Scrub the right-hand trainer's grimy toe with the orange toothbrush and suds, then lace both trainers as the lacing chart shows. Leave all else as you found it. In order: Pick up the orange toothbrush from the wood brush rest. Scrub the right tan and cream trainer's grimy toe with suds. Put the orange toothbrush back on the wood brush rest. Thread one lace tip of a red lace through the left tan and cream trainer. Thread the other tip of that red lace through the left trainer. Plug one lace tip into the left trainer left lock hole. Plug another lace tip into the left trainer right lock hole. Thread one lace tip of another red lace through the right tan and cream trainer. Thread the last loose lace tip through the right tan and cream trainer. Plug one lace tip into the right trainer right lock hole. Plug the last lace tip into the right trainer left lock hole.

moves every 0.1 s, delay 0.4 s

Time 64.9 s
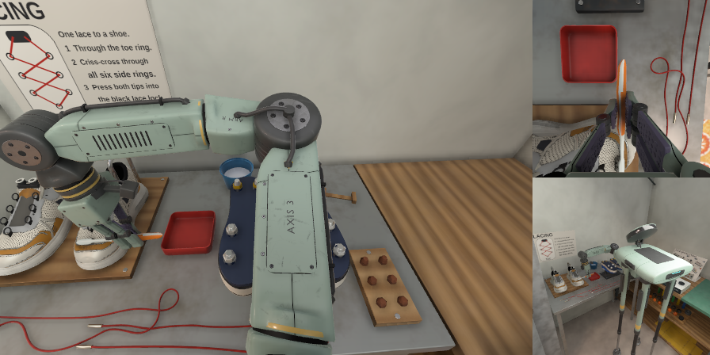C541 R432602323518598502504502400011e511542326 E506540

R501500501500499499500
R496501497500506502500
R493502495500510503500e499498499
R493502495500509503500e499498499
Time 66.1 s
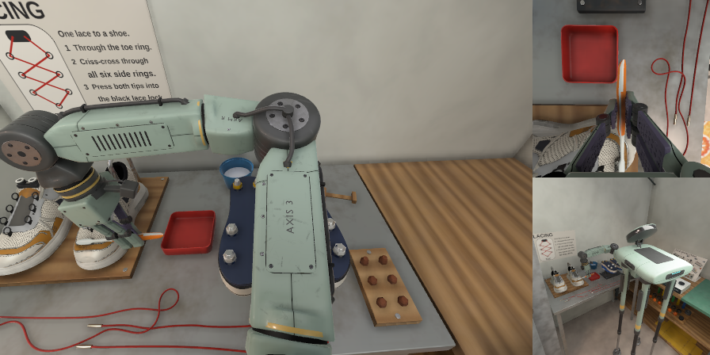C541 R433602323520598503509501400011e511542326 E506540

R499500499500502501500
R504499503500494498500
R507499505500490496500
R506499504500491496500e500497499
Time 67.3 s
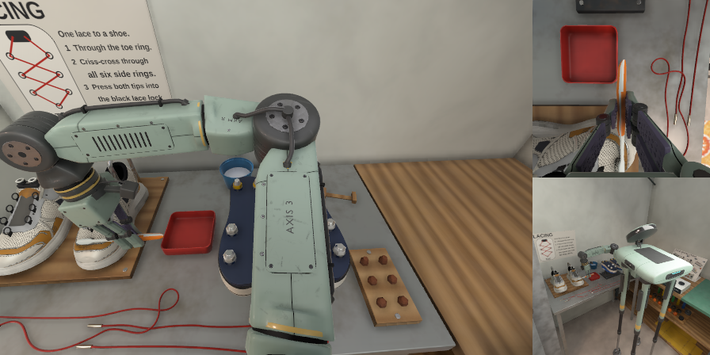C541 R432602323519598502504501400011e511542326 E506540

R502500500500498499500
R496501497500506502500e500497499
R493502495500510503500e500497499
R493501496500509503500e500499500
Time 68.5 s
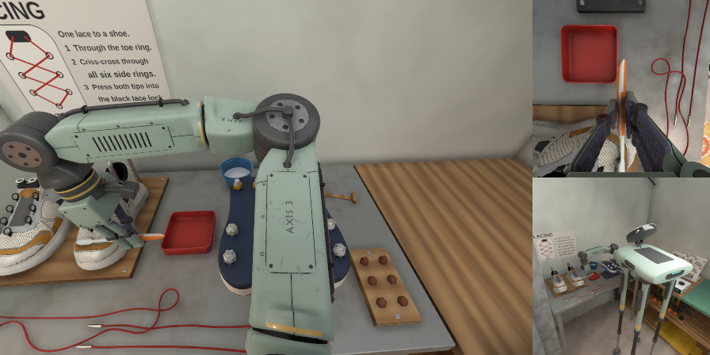C541 R433602323520598503508501400011e511542326 E506540

R498500500500502501500
R504499503500494498500
R507499505500490496500
R507499504500491497500
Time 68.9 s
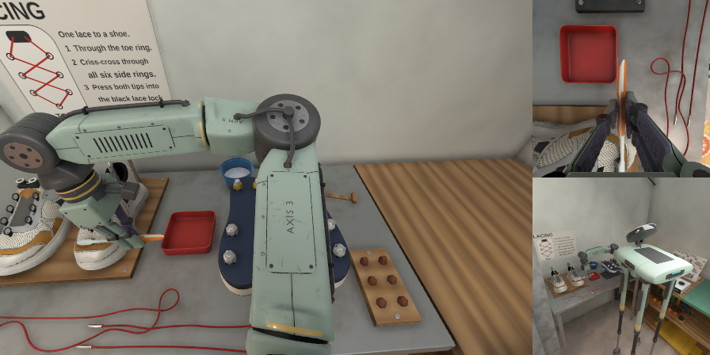C541 R432603323519598502504502400011e511543327 E506540

R502500500500498499500
R496501497500506502500e499496498
R492502495500510503500e499498499
R493501496500509503500
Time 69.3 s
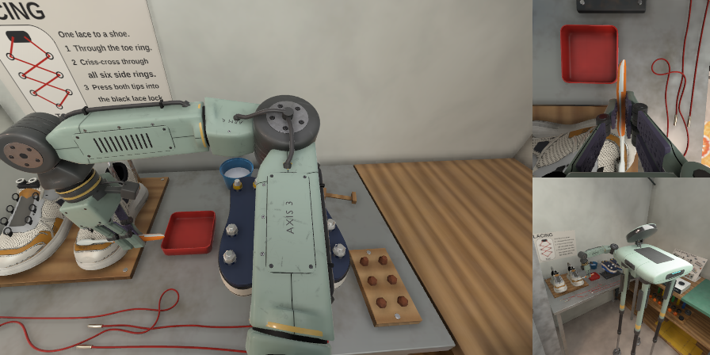C541 R433603323519598503507501400011e511543327 E506540

R499500499500502501500
R505499503500494498500
R507499505500490497500
R506499504500491497500
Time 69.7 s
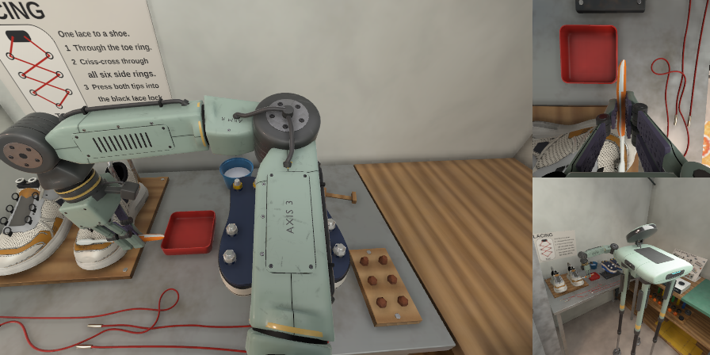C541 R432603323519598502504501400011e511542326 E506540

R501500501500498499500
R496501497500506502500
R493502495500510503500e500498499
R493502496500510503500e500497499
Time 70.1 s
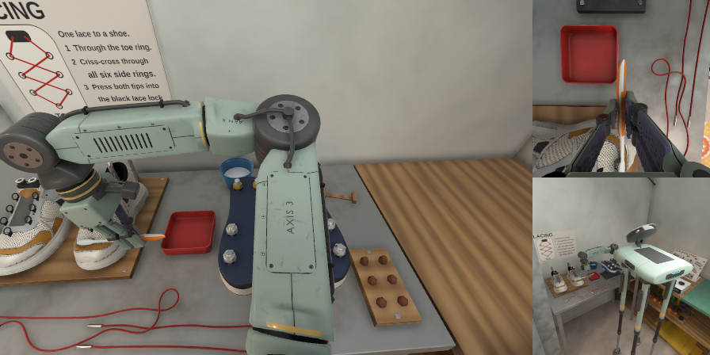C541 R433602323520598503509501400011e511543327 E506540

R498500499500502501500
R504499503500494498500
R508499505500490497500
R507499504500491497500
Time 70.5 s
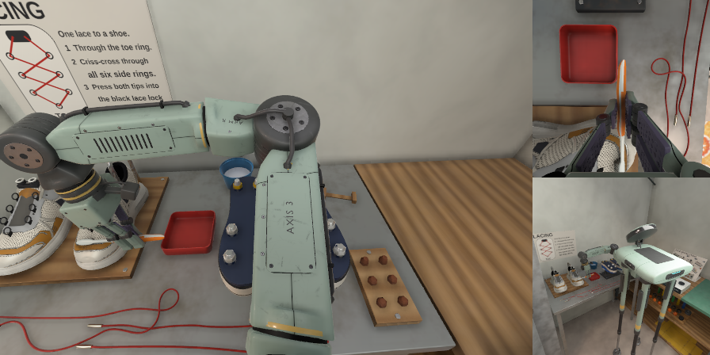C541 R432603323519598502504501400011e511543327 E506540

R501500500500498499500
R496501497500506501500
R493502496500510503500
R493501496500509504500
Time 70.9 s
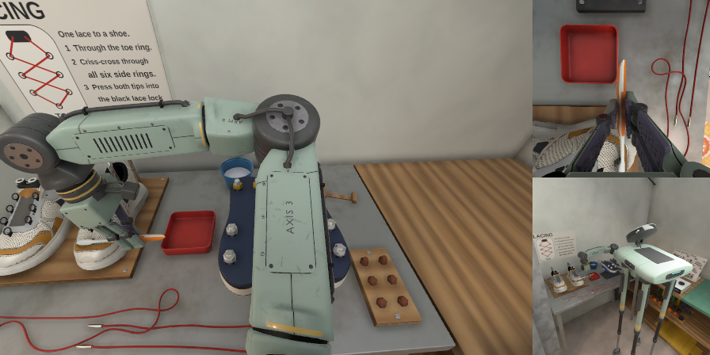C541 R433603323520598503509501400011e511543327 E506540

R498500499500502501500
R505499503500494498500e501498499
R507499505500490496500e501497499
R507499504500491497500e500498499
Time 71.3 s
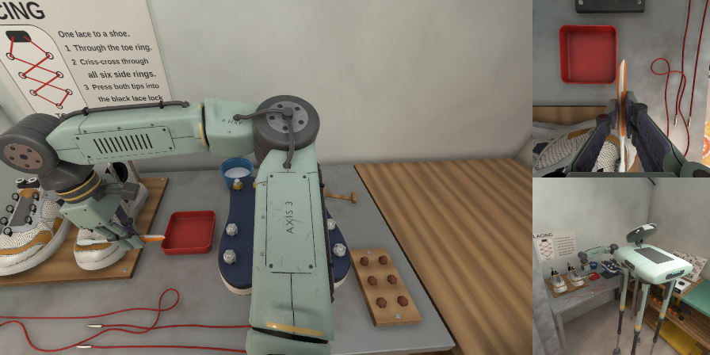C541 R432603323519598502504501400011e511543327 E506540

R501500500500498499500
R496501497500506502500
R493502496500510503500
R493502496500510504500
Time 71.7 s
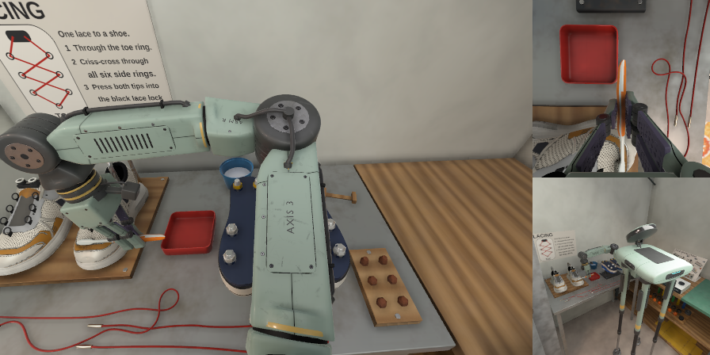C541 R433603323520598503509501400011e511543327 E506540

R495501497
R498500499500502501500
hold
hold
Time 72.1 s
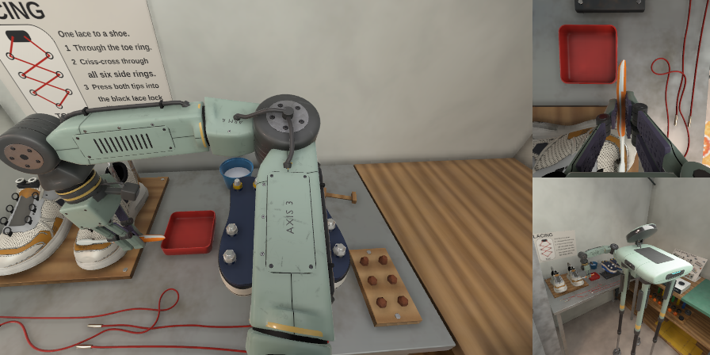C541 R432603323519598502504501400011e511543327 E506540

R504499502500496498500
R507499504500491497500
R508499505500489496500
R506499504500491496500e500497499
